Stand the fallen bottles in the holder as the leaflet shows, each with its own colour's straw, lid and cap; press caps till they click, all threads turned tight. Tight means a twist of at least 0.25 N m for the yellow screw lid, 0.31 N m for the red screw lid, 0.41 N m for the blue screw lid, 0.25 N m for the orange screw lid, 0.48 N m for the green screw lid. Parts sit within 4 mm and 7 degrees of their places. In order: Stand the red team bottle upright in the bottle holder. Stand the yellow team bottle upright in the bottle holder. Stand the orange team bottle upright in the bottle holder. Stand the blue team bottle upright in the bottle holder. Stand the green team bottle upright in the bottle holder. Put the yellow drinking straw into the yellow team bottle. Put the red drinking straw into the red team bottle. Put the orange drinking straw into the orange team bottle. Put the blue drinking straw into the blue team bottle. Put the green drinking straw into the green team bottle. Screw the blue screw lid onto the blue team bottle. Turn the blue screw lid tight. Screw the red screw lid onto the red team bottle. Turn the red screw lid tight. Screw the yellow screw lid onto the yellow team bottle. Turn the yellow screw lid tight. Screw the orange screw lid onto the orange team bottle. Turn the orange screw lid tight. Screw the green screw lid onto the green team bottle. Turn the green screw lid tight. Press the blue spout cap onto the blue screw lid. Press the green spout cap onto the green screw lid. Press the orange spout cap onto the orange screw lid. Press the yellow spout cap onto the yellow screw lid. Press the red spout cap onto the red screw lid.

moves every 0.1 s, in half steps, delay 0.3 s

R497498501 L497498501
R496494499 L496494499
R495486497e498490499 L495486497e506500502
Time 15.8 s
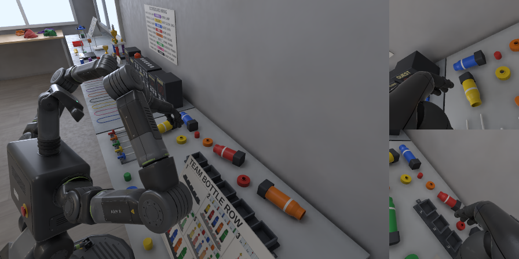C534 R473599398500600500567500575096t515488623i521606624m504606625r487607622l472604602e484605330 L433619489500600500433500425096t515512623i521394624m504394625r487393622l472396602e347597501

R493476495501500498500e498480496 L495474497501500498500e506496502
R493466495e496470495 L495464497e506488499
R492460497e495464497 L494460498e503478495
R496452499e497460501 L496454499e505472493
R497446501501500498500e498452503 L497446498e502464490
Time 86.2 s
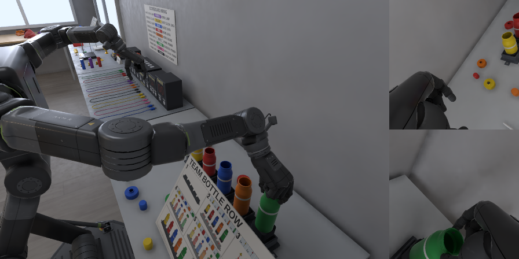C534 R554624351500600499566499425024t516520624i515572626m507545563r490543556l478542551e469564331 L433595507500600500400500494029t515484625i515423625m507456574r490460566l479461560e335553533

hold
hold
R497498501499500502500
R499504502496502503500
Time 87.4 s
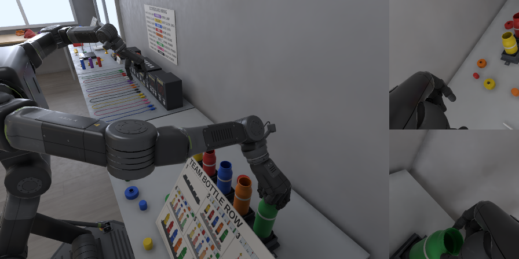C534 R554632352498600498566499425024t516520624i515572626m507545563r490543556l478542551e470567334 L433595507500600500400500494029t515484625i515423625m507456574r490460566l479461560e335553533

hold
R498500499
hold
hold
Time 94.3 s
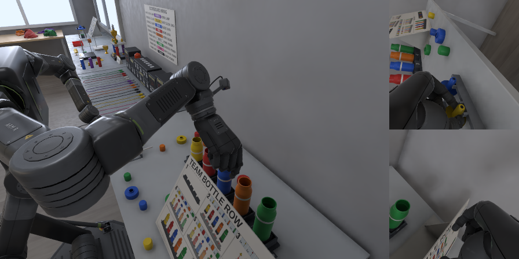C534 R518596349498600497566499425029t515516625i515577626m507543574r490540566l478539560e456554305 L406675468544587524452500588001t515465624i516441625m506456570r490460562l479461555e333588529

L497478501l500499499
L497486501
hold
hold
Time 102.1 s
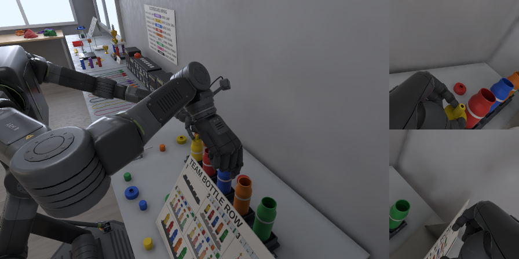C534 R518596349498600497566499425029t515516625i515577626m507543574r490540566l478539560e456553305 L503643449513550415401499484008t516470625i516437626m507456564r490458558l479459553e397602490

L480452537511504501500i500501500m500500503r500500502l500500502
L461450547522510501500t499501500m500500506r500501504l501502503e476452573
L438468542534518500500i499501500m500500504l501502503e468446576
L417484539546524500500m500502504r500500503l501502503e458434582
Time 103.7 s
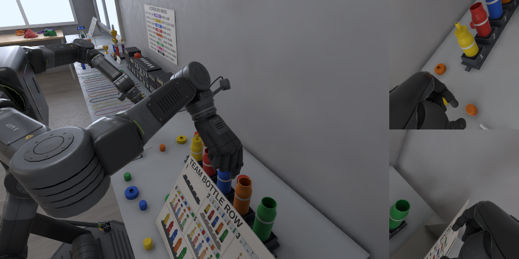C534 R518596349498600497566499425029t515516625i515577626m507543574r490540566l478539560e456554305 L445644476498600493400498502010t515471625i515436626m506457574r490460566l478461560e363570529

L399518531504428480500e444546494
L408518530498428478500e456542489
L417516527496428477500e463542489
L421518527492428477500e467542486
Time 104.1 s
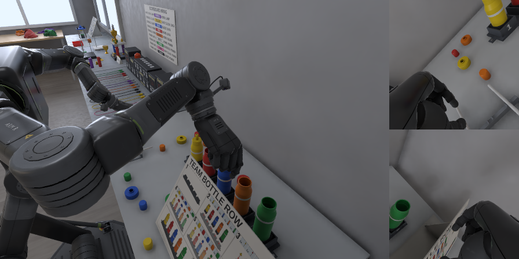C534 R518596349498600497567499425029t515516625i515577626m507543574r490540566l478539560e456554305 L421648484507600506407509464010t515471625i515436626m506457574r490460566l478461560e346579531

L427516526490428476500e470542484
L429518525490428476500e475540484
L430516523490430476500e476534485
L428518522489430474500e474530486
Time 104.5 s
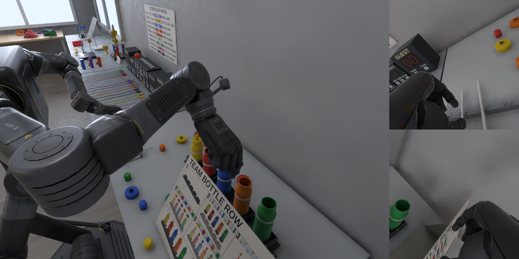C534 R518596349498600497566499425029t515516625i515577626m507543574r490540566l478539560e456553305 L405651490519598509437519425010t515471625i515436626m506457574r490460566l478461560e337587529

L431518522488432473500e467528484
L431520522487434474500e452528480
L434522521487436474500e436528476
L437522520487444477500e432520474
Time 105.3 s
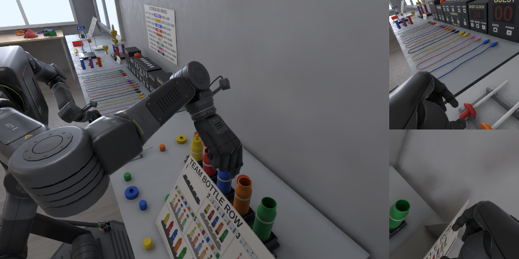C534 R518595349498600497566499425029t515516625i515577626m507543574r490540566l478539560e456553305 L379659499540590520527509404010t515471625i515436626m506457574r490460566l478461560e320598522

Le482514483
hold
hold
hold
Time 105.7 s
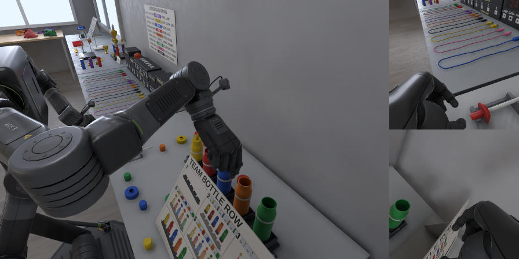C534 R518596349498600497566499425029t515516625i515577626m507543574r490540566l478539560e456554305 L373665501543587524548500412010t515471625i515436626m506457574r490460566l478461560e309604515

L499500502
L503502504
L516514513e499512490
L533526523e497526480
L538532526e497532476
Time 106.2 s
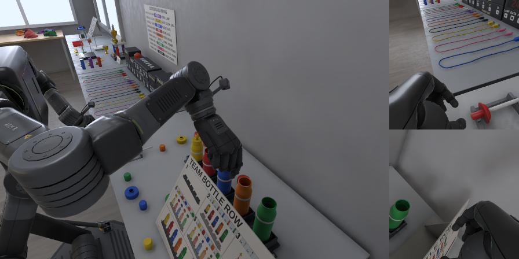C534 R518595349498600497566499425029t515516625i515577626m507543574r490540566l478539560e456554305 L373665501544587524548500413010t515471625i515436626m506457574r490460566l478461560e309604515

L536530522e499530477
L529524518e497528476
L524522515e496526475
L518520512e497522480
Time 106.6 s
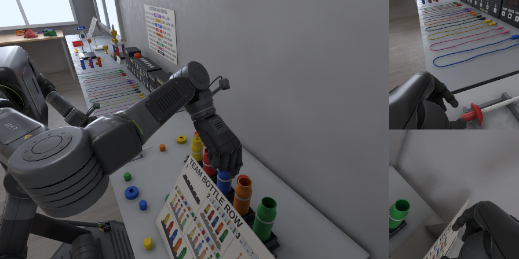C534 R518596349498600497566499425029t515516625i515577626m507543574r490540566l478539560e456554305 L378669504543587524548500413010t515471625i515436626m506457574r490460566l478461560e309608512

L513518509e500516484
L508510507e499510490
hold
hold
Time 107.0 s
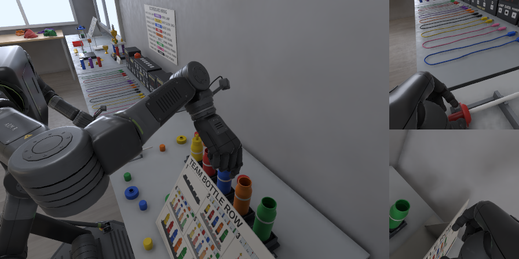C534 R518595349498600497566499425029t515516625i515577626m507543574r490540566l478539560e456553305 L383674507543587524548500412010t515471625i515436626m506457574r490460566l478461560e309613507

hold
hold
hold
L502500501
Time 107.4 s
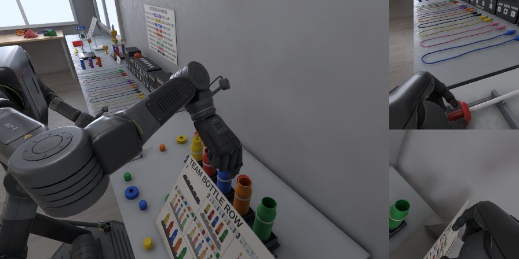C534 R518596349498600497566499425029t515516625i515577626m507543574r490540566l478539560e456553305 L384675508543587524548500412010t515471625i515436626m506457574r490460566l478461560e308615506

hold
hold
hold
Lt500494500i501506500
hold
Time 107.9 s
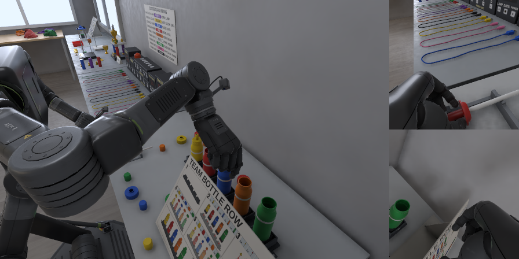C534 R518596349498600497566499425029t515516625i515577626m507543574r490540566l478539560e456553305 L385675508543587524548500412010t515471625i515436626m506457574r490460566l478461560e309615506

Lt500494500i501506500
L499500502t500500499i500506500
hold
Lt500492498i500506498r500500499
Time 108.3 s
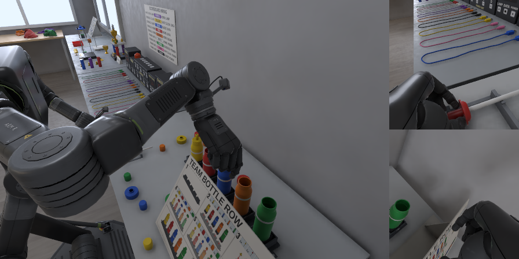C534 R518596349498600497566499425029t515516625i515577626m507543574r490540566l478539560e456553305 L385675508543587524548500412005t515468625i516440626m506457574r490460566l478461560e309615506

Lt501485496i502509496m500500497r500500497l501499498
Lt501481494i502513494
Lt501482495m500500497r500500497l501499497
Lt501483495m500500497r500500497
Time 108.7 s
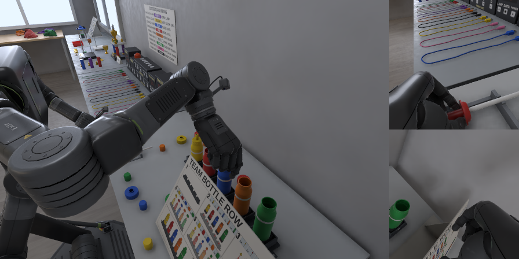C534 R518595349498600497566499425029t515516625i515577626m507543574r490540566l478539560e456553305 L385675508543587524548500412004t515469624i516443626m506457574r490460566l478461560e309615506

L499496502t501484495m500500497r500500497l500500498
L499488502m500500497r500500497l500500498
L499482502e491500495
L499478502m500500497r500499497l500499498e487502491
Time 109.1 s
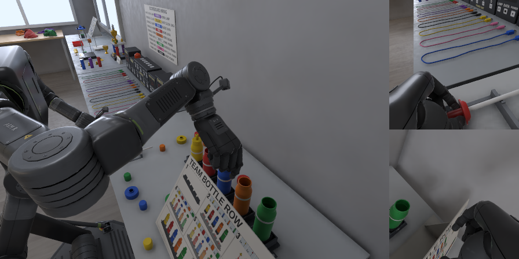C534 R518596349498600497566499425029t515516625i515577626m507543574r490540566l478539560e456553305 L385675508543587524548500412002t515467625i516443625m506456570r490460562l479460556e309615506

L500482500e489504492
Lm500500497r500499498l500499498
hold
Lt502484495m500499497r500499498l500499498
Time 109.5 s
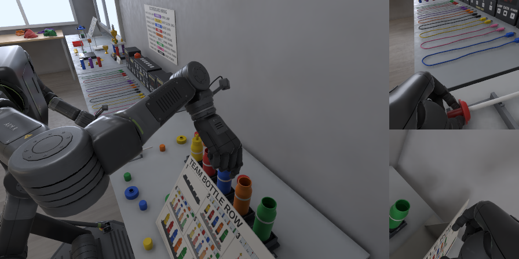C534 R518595349498600497566499425029t515516625i515577626m507543574r490540566l478539560e456553305 L384673508543587524548500412002t515466624i516443625m506456567r490460559l479460554e307615505

hold
L500494500500502500500
L507470495502508501500t502485495r499499500e492502493
L516446488503514504500e490508485
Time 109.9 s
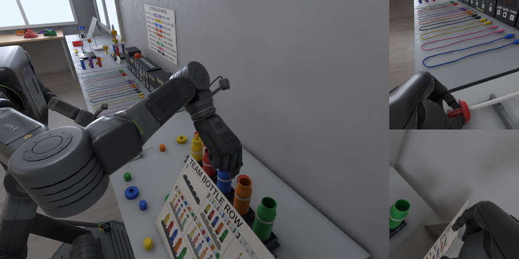C534 R518596349498600497566499425029t515516625i515577626m507543574r490540566l478539560e456554305 L385671508543587524548500412002t515466624i516443625m506455564r490458556l478458552e307615505

L530442478504524509500e500516484
L541452470505534512500e516514495
L548462467507540513500e529512505
L549468465508540511500e535510510
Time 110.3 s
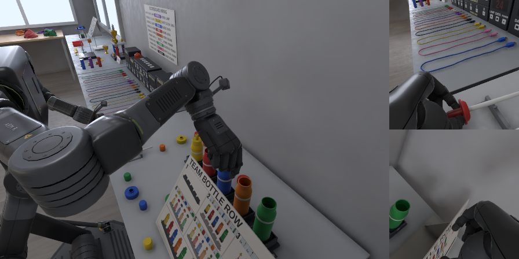C534 R518595349498600497566499425029t515516625i515577626m507543574r490540566l478539560e456554305 L387665506544587522543502410002t515466624i516443625m506455563r490458556l478458551e306615504

L548474467509540512500e537508511
L548476467509540512500e537506511
L545480468508540514500
L543482467507540513500
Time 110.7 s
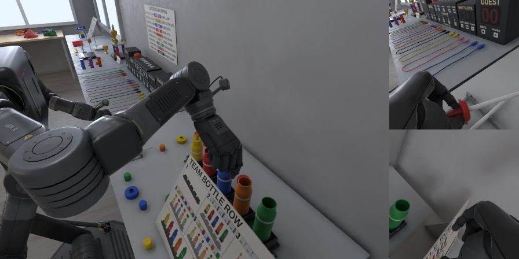C534 R518596349498600497566499425029t515516625i515577626m507543574r490540566l478539560e456554305 L396658499541590516517509402002t515466624i516443625m506455563r490457556l478458551e311618503

L543482467507540513500
L543480467509540512500
L542480468509540512500
L542482468509540512500
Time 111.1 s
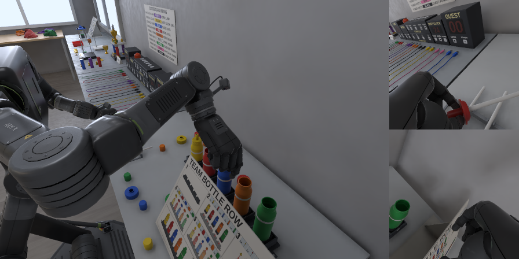C534 R518596349498600497566499425029t515516625i515577626m507543574r490540566l478539560e456554305 L404654492536593511489515402002t515466624i516443625m506455563r490457556l478458551e318619505

L542484468509538512500e543496512
L542482468510538510500
L543482467510540510500
L543482467510540510500
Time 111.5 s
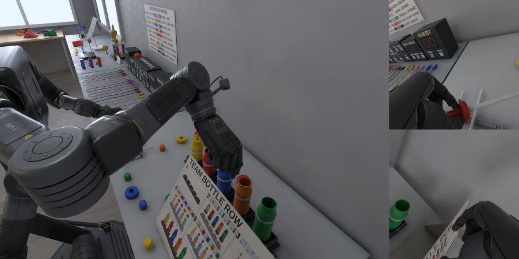C534 R518596349498600497566499425029t515516625i515577626m507543574r490540566l478539560e456554305 L413651485530595508462520410002t515466624i516443625m506455563r490457556l478458551e325620507

L543482467512540511500
L543482467512538511500
L543482467512538511500
L546480466513538509500e555488507
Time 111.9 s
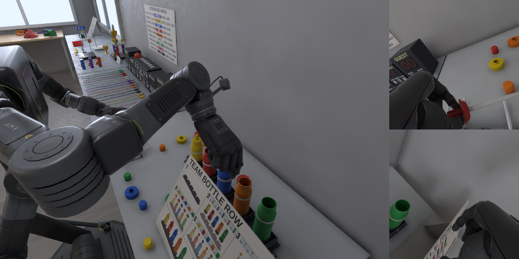C534 R518596349498600497566499425029t515516625i515577626m507543574r490540566l478539560e456553305 L422647478525596508438523425002t515466624i516443625m506455563r490457556l478458551e334619508

L546478466513540509500e557486508
L547478464514540508500e558484507
L547478464514538508500
L550476463515538506500
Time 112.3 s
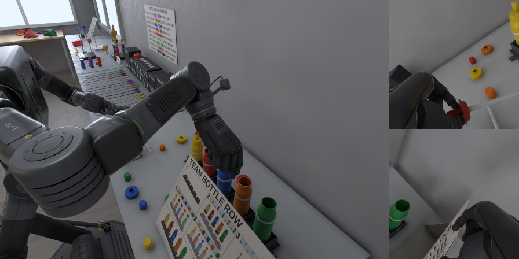C534 R518596349498600497566499425029t515516625i515577626m507543574r490540566l478539560e456553305 L430644472520597512419523446002t515466624i516443625m506455563r490457556l478458551e345619509

L550474463515538506500
L550472463517538507500
L551470464518538505500
L554470464519538503500
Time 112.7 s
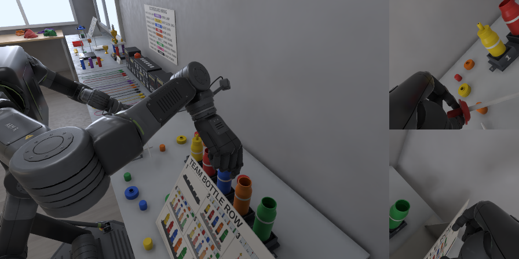C534 R518596349498600497566499425029t515516625i515577626m507543574r490540566l478539560e456554305 L440640464518597517407523472002t515466624i516443625m506455563r490457556l478458551e357616509

L554468464517538502500
L555464462518538501500e562462495
L557462463519538499500
L556464465520536497500
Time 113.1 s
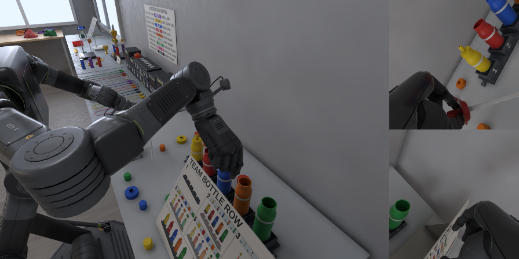C534 R518596349498600497566499425029t515516625i515577626m507543574r490540566l478539560e456554305 L451634457520595524402521500002t515466624i516443625m506455563r490457556l478458551e369611508

L558462465520536497500
L558460465521536495500
L558458465522536494500
L558458465523536492500
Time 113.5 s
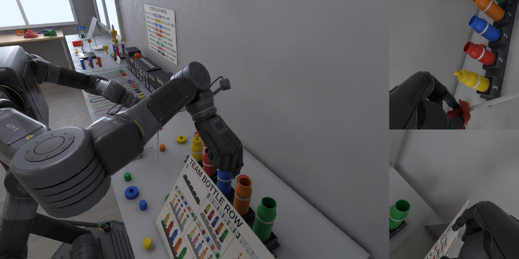C534 R518596349498600497566499425029t515516625i515577626m507543574r490540566l478539560e456554305 L463628450527591531406519527002t515466624i516443625m506455563r490457556l478458551e381604506

L559456466521536491500
L559456466521536491500
L561456467522536489500
L559456466521534486500e540448481
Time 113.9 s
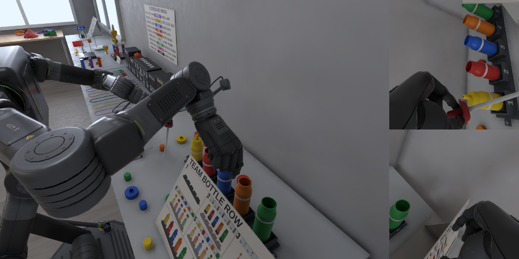C534 R518596349498600497566499425029t515516625i515577626m507543574r490540566l478539560e456554305 L476620443539585537416516552002t515466624i516443625m506455563r490457556l478458551e391596502

L561456467522534485500e537450479
L561456467522534485500
L561458467520534484500
L564456467520532484500
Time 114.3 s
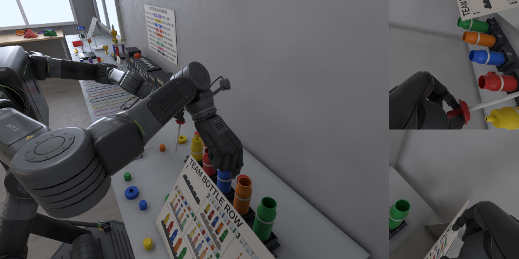C534 R518596349498600497566499425029t515516625i515577626m507543574r490540566l478539560e456554305 L489611436554575538432513572002t515466624i516443625m506455563r490457556l478458551e399587499

L567458466520532484500
L568464464519532483500
L557484472517528482500
L542504477515524485500
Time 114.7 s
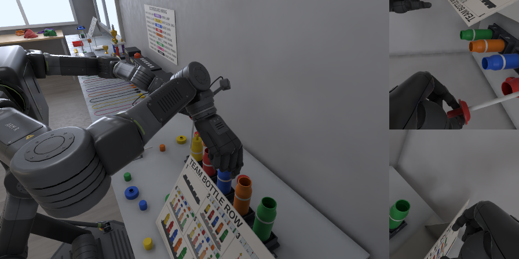C534 R518596349498600497566499425029t515516625i515577626m507543574r490540566l478539560e456553305 L503603429569564534451507587002t515466624i516443625m506455563r490457556l478458551e406578493

L519510490509514491500t503485495i503515494
L505504498
hold
L495498502498500499500
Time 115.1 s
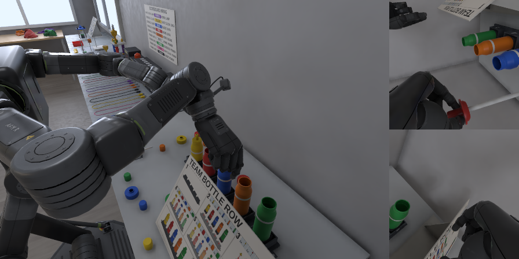C534 R518596349498600497566499425029t515516625i515577626m507543574r490540566l478539560e456553305 L514600423581552528468500595002t515466624i516443625m506455563r490457556l478458551e411572487

L496498500
hold
hold
hold
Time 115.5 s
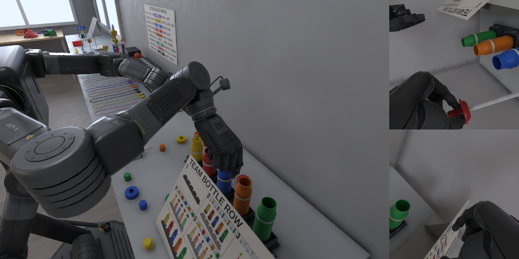C534 R518596349498600497567499425029t515516625i515577626m507543574r490540566l478539560e456553305 L514601423581551527469500595002t515466624i517443625m506455563r490457556l478458551e411573486

hold
L493496501
hold
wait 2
L503502504497500494500
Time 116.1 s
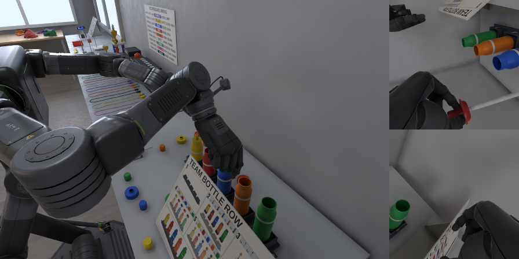C534 R518596349498600497566499425029t515516625i515577626m507543574r490540566l478539560e456553305 L514601423581552527469501595002t515466624i517443625m506455563r490457556l478458551e411573486

L504510505495500488500
L502530505495500488500
L498548504
L496572503
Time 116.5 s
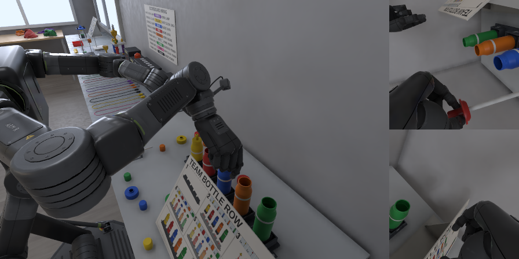C534 R518596349498600497566499425029t515516625i515577626m507543574r490540566l478539560e456553305 L515601423583550526469502595002t515466624i517443625m506455563r490457556l478458551e411574486

L497584501
L496588500
L496584498
L496572500
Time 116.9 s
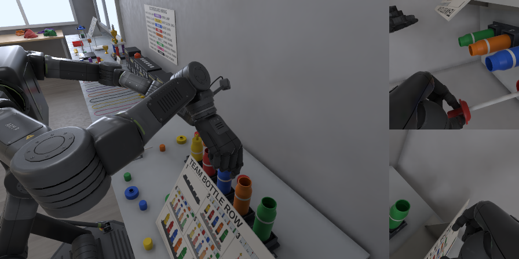C534 R518596349498600497566499425029t515516625i515577626m507543574r490540566l478539560e456553305 L515612424584547525469505595002t515466624i517443625m506455563r490457556l478458551e408583486

L497560501
L496548503
L497542501
L497534501
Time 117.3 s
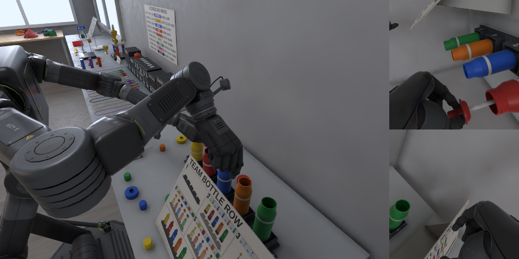C534 R518596349498600497566499425029t515516625i515577626m507543574r490540566l478539560e456553305 L515628423585547525469505595002t515466624i517443625m506455563r490457556l478458551e406594481

L497528501
L497522501
L497516501
L496508500
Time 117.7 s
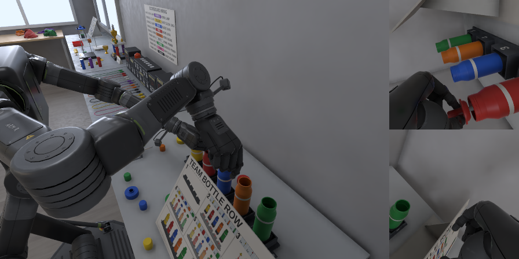C534 R518596349498600497566499425029t515516625i515577626m507543574r490540566l478539560e456553305 L515637423585547525469505595002t515466624i517443625m506455563r490457556l478458551e404599478

hold
Lt503485495
hold
hold
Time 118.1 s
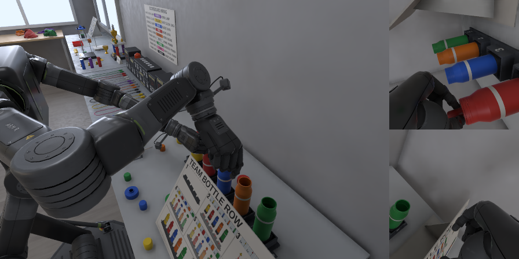C534 R518596349498600497566499425029t515516625i515577626m507543574r490540566l478539560e456553305 L515640423585547525469505595002t515466624i517443625m506455563r490457556l478458551e404602477

Lt502493498i501508497
L497498501500498500500t500501500i500501500
L497496501i500499500
Lt500501500i500498500
Lt500501500i500498500
Lt501503500i500498500
Li500498500
Lt500502500
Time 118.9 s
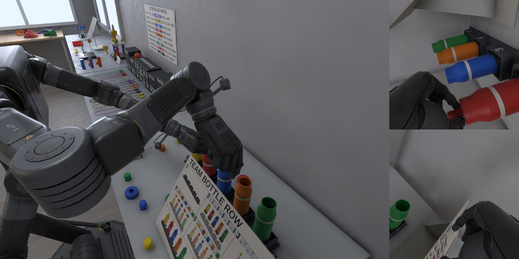C534 R518596349498600497566499425029t515516625i515577626m507543574r490540566l478539560e456553305 L515640423584547526468505595005t515468625i517440626m506455563r490457556l478458551e403602477

hold
L491486500
L478468495i499499500m500500502r500501501l500501501
L466450491t500499500r500503503l500500503
L464444491m500501507r500502506l500501504
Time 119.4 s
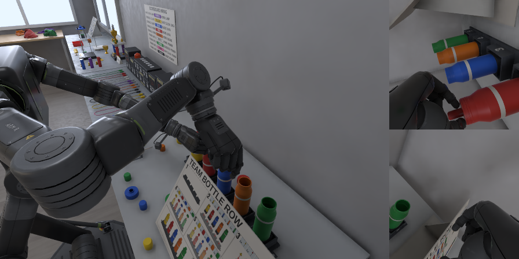C534 R518596349498600497566499425029t515516625i515577626m507543574r490540566l478539560e456553305 L515640423584547526468505595009t515471625i517438626m506455563r490457556l478458551e403602477

L470442493m500503506l501503504
L480446496i499500500m500501506l501502504
L488458498m500500505r500500502l501501504e510474515
L496476500r500500502l501500502e507482508
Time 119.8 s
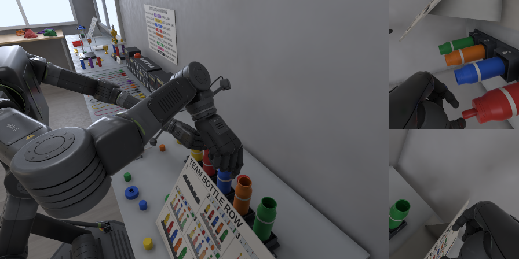C534 R518596349498600497566499425029t515516625i515577626m507543574r490540566l478539560e456553305 L510632422584547526468505595009t515470625i516437626m506456566r490460559l478459554e402601481

Lr500500502l500500502
Lr500500502l500500501
L496498500r500500502
B500500501
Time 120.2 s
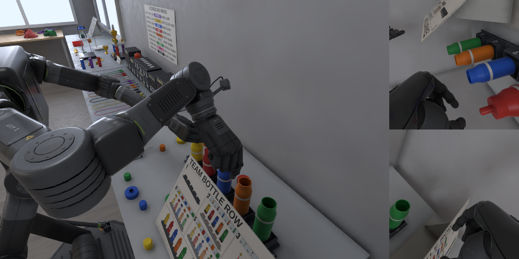C534 R518596349498600497566499425029t515516625i515577626m507543574r490540566l478539560e456554305 L508624421584547526468505595008t515470625i515437626m506457573r490460563l479461558e403597485

B495500510
B486501527
B476503546
B470504558
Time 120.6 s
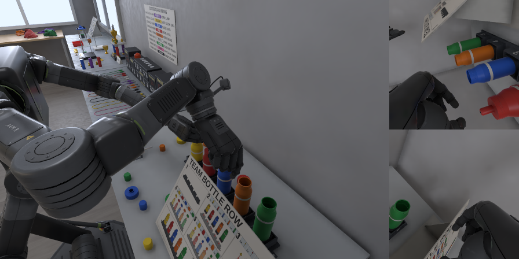C534 R518596349498600497567499425029t515516625i515577626m507543574r490540566l478539560e456554305 L508624421584547526468505595008t515470625i515437626m506457574r490460566l478461559e403598485

B466503563
B467503561
Lm500500501 B473503551
B482502535
